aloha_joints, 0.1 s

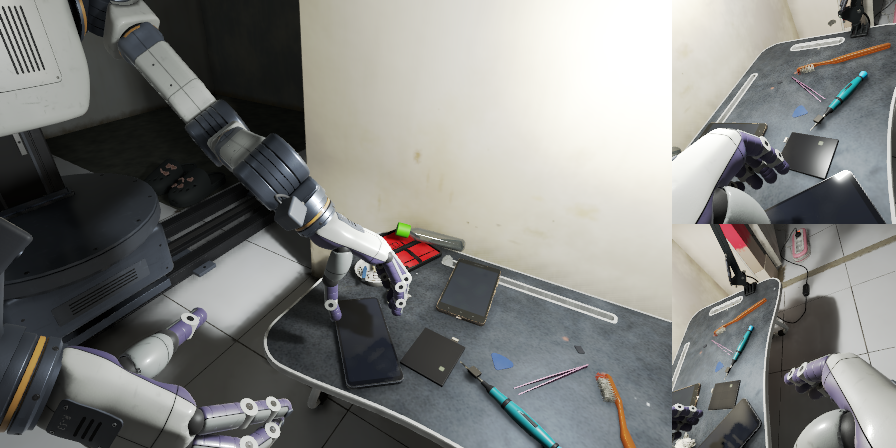R joints 52 24 -36 63 -104 56 -132, 723 -98 399, -7 88 -46, 93 -11 -35, 96, tips 15 -12 123, 21 106 124, 4 106 125, -13 107 122, -28 104 102. L joints 49 3 -36 61 -4 -77 78, 742 108 312, 19 -16 -97, -74 -67 -4, 68, tips 15 -6 124, 21 -88 126, 4 -88 125, -12 -89 122, -27 -88 109. Torso joints 154. Camera 931 -235 692, -48 70 -53, 82 57 0
[0.861, 0.054, -0.636, 1.069, -0.077, -1.353, 1.353, 0.70, 0.015, -0.006, 0.124, 0.021, -0.088, 0.126, 0.004, -0.088, 0.125, -0.012, -0.089, 0.122, -0.027, -0.088, 0.109, 0.901, 0.411, -0.629, 1.102, -1.817, 0.977, -2.299, 1.00, 0.015, -0.012, 0.123, 0.021, 0.106, 0.124, 0.004, 0.106, 0.125, -0.013, 0.107, 0.122, -0.028, 0.104, 0.102, 0.154]

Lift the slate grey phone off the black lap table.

[0.857, 0.055, -0.636, 1.067, -0.079, -1.345, 1.356, 0.70, 0.015, -0.005, 0.124, 0.021, -0.088, 0.125, 0.004, -0.088, 0.125, -0.013, -0.089, 0.122, -0.027, -0.090, 0.108, 0.901, 0.411, -0.631, 1.105, -1.820, 0.976, -2.295, 1.00, 0.015, -0.012, 0.123, 0.021, 0.106, 0.124, 0.004, 0.106, 0.125, -0.013, 0.107, 0.122, -0.028, 0.104, 0.102, 0.154]
